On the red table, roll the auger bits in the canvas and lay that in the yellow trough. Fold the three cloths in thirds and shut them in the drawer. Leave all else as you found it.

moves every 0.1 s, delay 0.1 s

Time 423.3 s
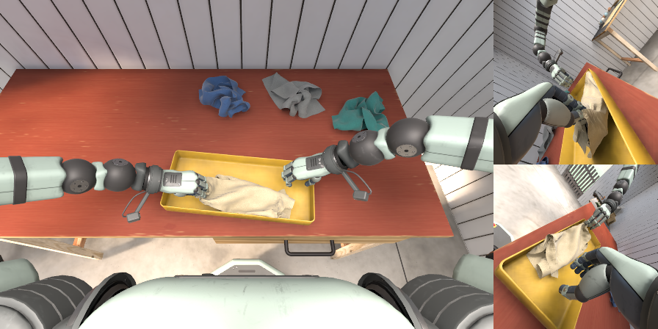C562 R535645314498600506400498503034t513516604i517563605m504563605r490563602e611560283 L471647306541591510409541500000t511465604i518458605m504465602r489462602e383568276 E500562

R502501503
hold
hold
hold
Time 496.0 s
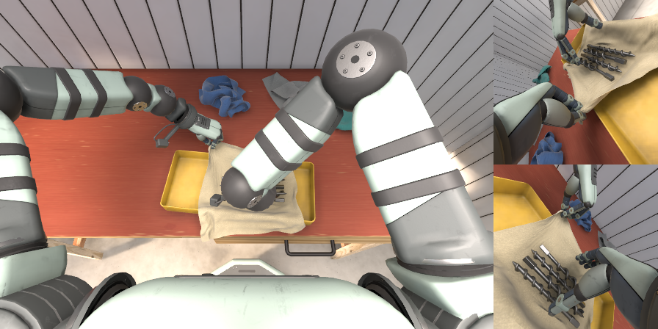C562 R502648315500600500500500600081t513484601i518594602m503593604r489592601e534551306 L474649345500600507400500507000t511466604i518460605m503458606r489462602e414557303 E500562

R501499498500501500500t499485488i500516488m500517488r500516489
Rt500490491i500508492m500512491
Ri500505494r500508494
R501500499i500502498r500505496
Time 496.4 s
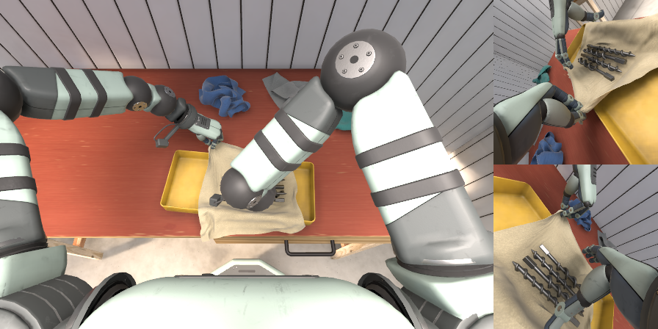C562 R502648315500600500501500600081t512469589i518608591m503610591r489608591e534551306 L474649345500600507400500507000t511466604i518460605m503458606r489462602e414557303 E500562

Rr500503497
R501501499t500503503i500496503m500496503r500494504
R501503500500499500500t500507506i500492506m500492506r500490508
R502505500t500510508i500490508m500489508r500488509
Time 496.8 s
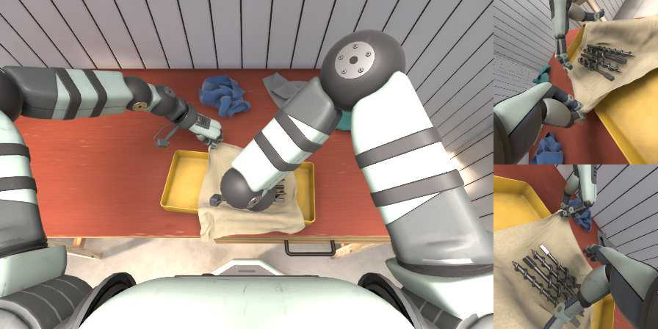C562 R502649315500600500501500600081t513471591i518606593m503607593r489605592e534551307 L474649345500600507400500507000t511466604i518460605m503458606r489462602e414557303 E500562

R503508501t500510507i500489508m500489508r500490507
R503509502500499500500t500507505i500493505m500495504r500495503
R502509502t500505503i500495503m500496503r500497502
R502509501500499500500t500505503i500497502m500496503
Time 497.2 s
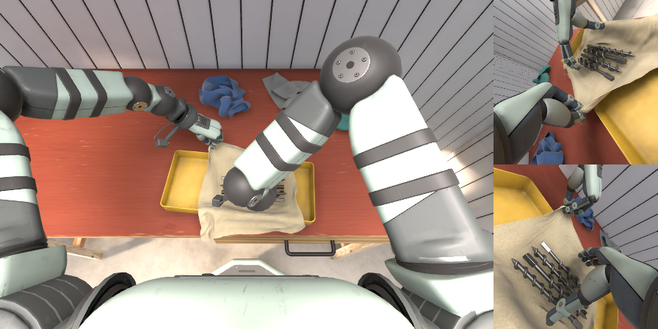C562 R503653316500600499500501600081t513481599i518596600m503598601r489597599e535554307 L474649345500600507400500507000t511466604i518460605m503458606r489462602e414557303 E500562

R502509501i500494502m500496501
R502507501t500495497i500499501m500499501r500499500
R502505500t500497498m500499500
R502503499500499501500t500501501i500503499m500501500
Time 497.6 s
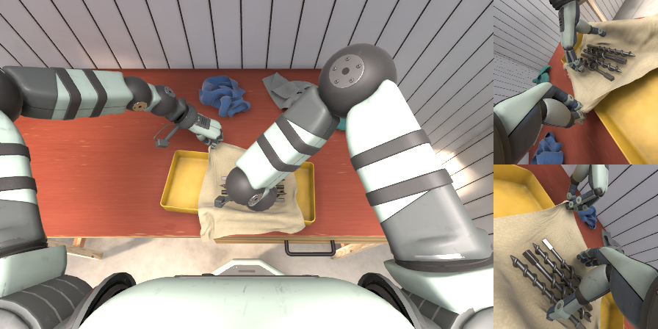C562 R504656317500600499499501600081t513481599i518594602m503595602r489595599e535556308 L474649345500600507400500507000t511466604i518460605m503458606r489462602e414557303 E500562

R501501499t500516505i500492502m500496501
Rt500500499i500499500m500500501
Rt500499499
Ri500504499m500502500
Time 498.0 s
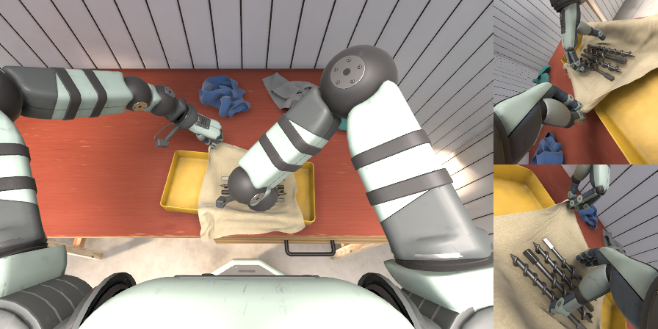C562 R504656317499600499498501600081t513486600i518592602m503594603r489595599e536557308 L474649345500600507400500507000t511466604i518460605m503458606r489462602e414557303 E500562

Rt501499500
Rt500500501
R501500499
R501502499t499500500
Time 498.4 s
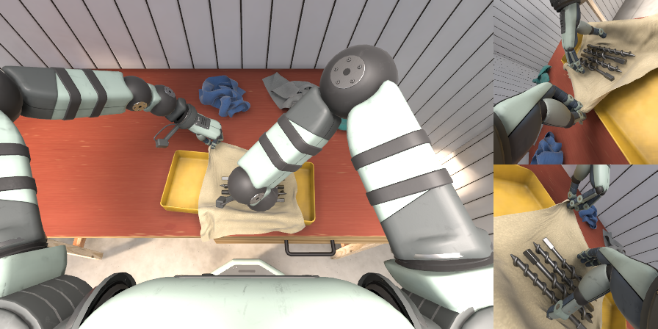C562 R504656317500600499498501600081t513484601i518594602m503595603r489595599e536557308 L474649345500600507400500507000t511466604i518460605m503458606r489462602e414557303 E500562

R501503499
R501504498
R501504498
R501504499
